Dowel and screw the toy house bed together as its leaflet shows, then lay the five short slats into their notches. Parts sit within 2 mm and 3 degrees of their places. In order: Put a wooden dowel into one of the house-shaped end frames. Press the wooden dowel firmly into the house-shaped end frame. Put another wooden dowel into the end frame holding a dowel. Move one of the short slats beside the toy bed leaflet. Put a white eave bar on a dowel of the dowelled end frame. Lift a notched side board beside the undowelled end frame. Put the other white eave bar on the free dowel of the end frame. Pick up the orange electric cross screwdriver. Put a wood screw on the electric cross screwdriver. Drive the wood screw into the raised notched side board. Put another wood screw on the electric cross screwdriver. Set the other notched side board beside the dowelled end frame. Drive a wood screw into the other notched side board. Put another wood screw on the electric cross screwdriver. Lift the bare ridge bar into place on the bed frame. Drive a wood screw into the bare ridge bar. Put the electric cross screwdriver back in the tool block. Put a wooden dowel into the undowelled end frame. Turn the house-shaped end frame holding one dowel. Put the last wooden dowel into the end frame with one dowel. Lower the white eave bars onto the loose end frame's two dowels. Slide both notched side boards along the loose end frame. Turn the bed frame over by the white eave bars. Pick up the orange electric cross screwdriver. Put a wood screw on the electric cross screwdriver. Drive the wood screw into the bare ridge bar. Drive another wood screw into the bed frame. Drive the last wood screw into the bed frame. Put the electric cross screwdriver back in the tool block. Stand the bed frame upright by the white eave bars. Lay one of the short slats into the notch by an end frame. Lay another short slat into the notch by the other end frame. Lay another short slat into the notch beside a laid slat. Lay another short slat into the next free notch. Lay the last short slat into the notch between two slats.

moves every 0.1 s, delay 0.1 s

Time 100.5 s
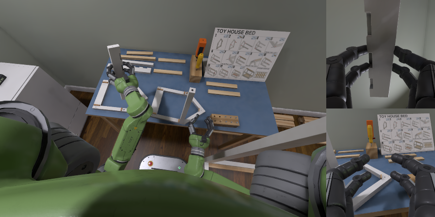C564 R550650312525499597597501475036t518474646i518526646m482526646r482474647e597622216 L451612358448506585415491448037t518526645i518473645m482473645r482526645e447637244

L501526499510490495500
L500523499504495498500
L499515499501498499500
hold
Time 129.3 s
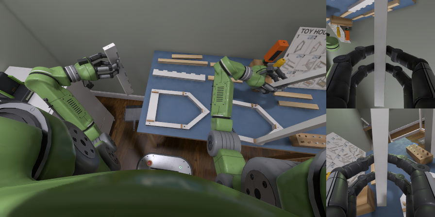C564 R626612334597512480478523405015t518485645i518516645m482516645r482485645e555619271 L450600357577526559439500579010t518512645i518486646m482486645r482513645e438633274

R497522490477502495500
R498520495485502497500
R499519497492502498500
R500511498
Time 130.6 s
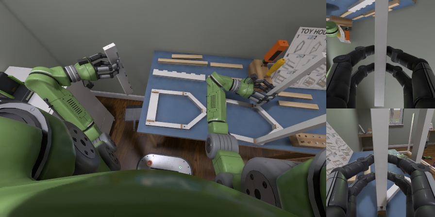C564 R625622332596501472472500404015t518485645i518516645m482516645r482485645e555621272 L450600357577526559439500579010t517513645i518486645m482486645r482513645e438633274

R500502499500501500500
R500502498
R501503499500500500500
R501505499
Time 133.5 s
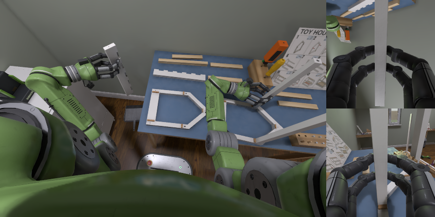C564 R626629333596499470470501404015t520485645i518516645m482516645r482485645e557622276 L451600358577525559439500579010t518513645i518486645m482487645r482513646e440633275

R501519499
hold
hold
R501514499
R500509499
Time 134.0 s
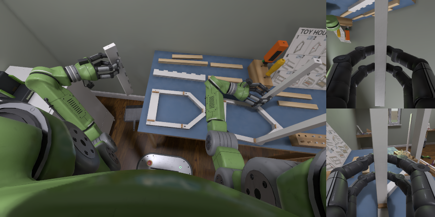C564 R627630333596499471471501404015t520485645i518516645m482516645r482485645e557622276 L451600358577525559439500579010t518513645i518486645m482487645r482513646e440633275

R500504499
R500499498
R500498498
hold
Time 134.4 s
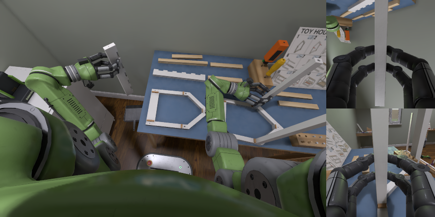C564 R625629332596501471471499404015t519485644i518516645m482516645r482485645e556622274 L450600357577526559439500579010t518513645i518486645m482487645r482513646e438633274

hold
Li501551453m501551455r501451462
hold
R500499498
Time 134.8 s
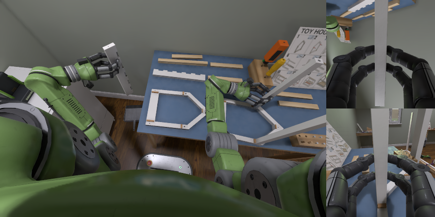C564 R625629332596501471471500404014t519485644i518516645m482516645r482485645e556622273 L450600357577526559439500579010t518513645i518486645m482487645r482513646e438633274

hold
R500499499
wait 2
R492486505503496503500
R484472512507491506500
R477460518512486509500
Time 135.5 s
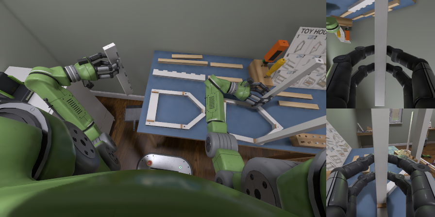C564 R623625334597505475475503403014t519486644i518516645m482515645r482485645e554621272 L450600357577526559439500579010t518513645i518486645m482487645r482513646e438633274

R472454521515483512500
R471455522517481514500
R473459521518480516500
R475464520518481518500
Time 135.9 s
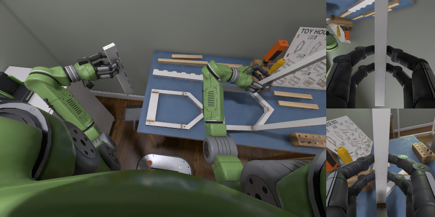C564 R611608344597525505498524403014t519486644i518516645m482516645r482485645e551617268 L450600357577525559439500579010t518513645i518486645m482487645r482513646e439633274

R477467519518482519500
R477471519517482521500t499535477
R478473519516483522500
R478475519515484523500
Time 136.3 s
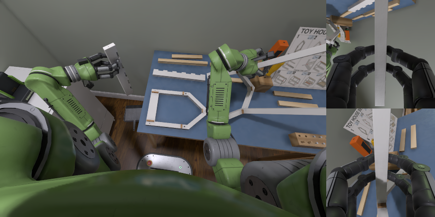C564 R602596353583542535512549413014t519486644i518517645m482516645r482485645e551613267 L450600357577525559439500579010t518513645i518486645m482487645r482513646e438633274

R478477519514484524500
R478479520513484525500i500449458
R477480521512485526500
R476483521510486526500m500449458r500549461
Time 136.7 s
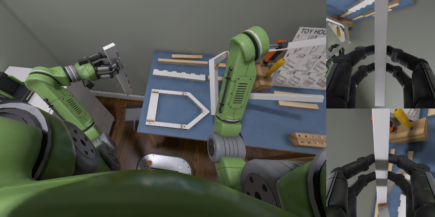C564 R591587363554555564510571430014t519486644i518517645m482516646r482486644e553608269 L450600357577525559439500579010t518513645i518486645m482487645r482513646e438633274

R476485521508486525500
R477488521506488521500
R480491518504491517500
R488496510502495511500
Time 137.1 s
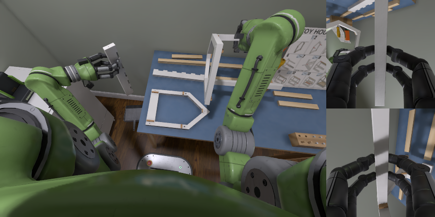C564 R579580373520558579497581442014t519486644i518517646m482517646r482486644e557602273 L450600357577526559439500579010t518513645i518486645m482487645r482513646e438633274

R497498503
hold
Rm500448457r500548462
hold
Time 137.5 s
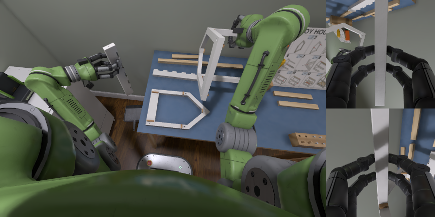C564 R576579376511557581492582443014t519486644i518517646m482517646r482486644e558600274 L450600357577526559439500579010t518513645i518486645m482487645r482513646e438633274

R501498499 L500498499
R500494498e501495504 L500494499e501494500
R500488498e501488504 L500488499e501487499
R500481498e501481502 L500482498e501481499
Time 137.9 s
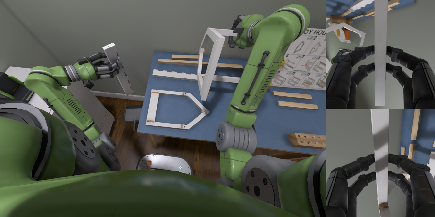C564 R576579376511557581492582443014t519486644i518517646m482517646r482486644e559601275 L450600357577526559439500579010t518513645i518486645m482487645r482513646e438633273

R501477498e501475502 L501477498e500478500
R500472498e501472503 L501472498e499475502
R500470498e501470504 L500470499e498475503
R500472499e501472503 L500472499e498476502
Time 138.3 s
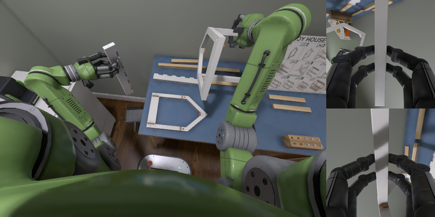C564 R576578376511557581492582443014t519486644i518517646m482517646r482486644e559602275 L450599357577526559439500579010t518513645i518486645m482487645r482513646e438634274

R500476499t500534478i499449457m499448456e501475502 L500476499e500477501
R500476498e501475502 L500477498e500477500
R500476498e500475501 L500477498e500477500
R501476498e501475502 L500476498e500477501
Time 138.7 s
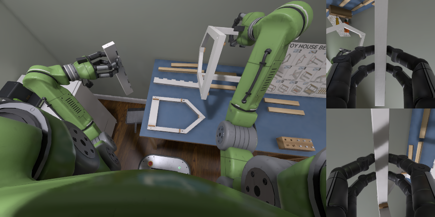C564 R576577376511557581492582443014t520486644i518517646m482517646r482486644e559601276 L450598357577526559439500579010t518513645i518486645m482487645r482513646e438633274

R501478498e501477501 L500477498e500478500
R500478498e500476501 L500478499e500478500
R500477498e500476502 L501477499e500478500
R500476498e501476502 L501477499e500478501
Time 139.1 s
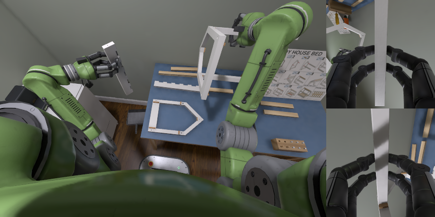C564 R576578376511557581492582443014t520486644i518517646m482517646r482486644e559601275 L450598357577526559439500579010t518513645i518486645m482487645r482513646e438633274

R500477498e500476502 L500478498e500478500
R500482498m499448455r499548463e500478500 L500481498e501479499
R500487498e500484499 L500487498e502483498
L500493499t499464476i501551454m501551455r501451461
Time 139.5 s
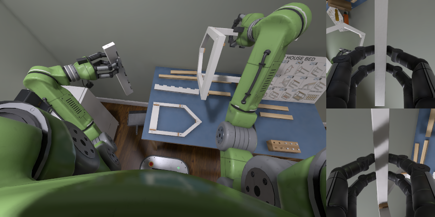C564 R576579376511557581492582443014t520486644i518517646m482517646r482486644e559601275 L450600357577526559439500579010t518513645i518486645m482487645r482513646e439632273

L500497499
hold
hold
hold
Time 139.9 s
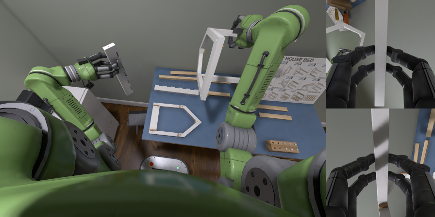C564 R576579376511557581492582443014t520486644i518517646m482517646r482486644e559601275 L450599357577526559439500579010t517513645i518486645m482486645r482513646e439632273

hold
hold
B498495500
Rt499534479i499448456 B495487500
R503498497 B492477500
